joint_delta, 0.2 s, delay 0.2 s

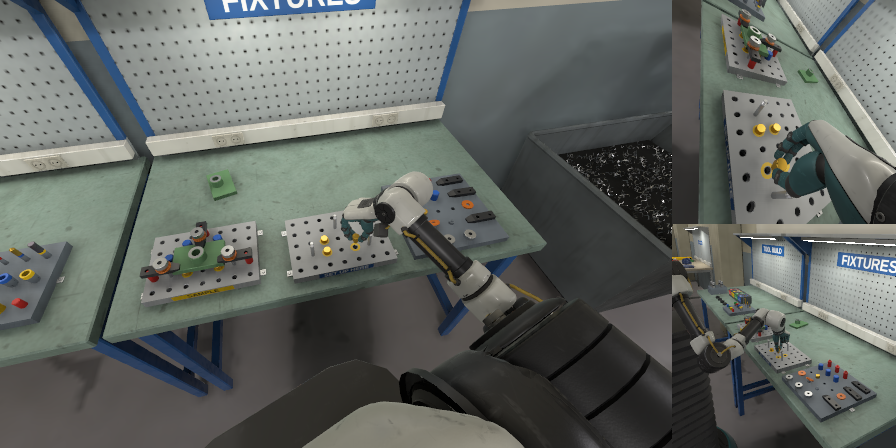R joints 0 38 114 50 -73 -15, 429 -319 936, 0 0 -100, 86 51 0, 12, tips 16 33 124, 24 59 125, 6 61 126, -10 41 57, -21 41 52. Torso joints 437. Base. Head -30 50. Camera 58 -45 1535, 56 -32 -77, -50 -87 0

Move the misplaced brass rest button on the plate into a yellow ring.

R497483485483509488488t501514495i499494498m500491496r499501499l500500500 B500500500
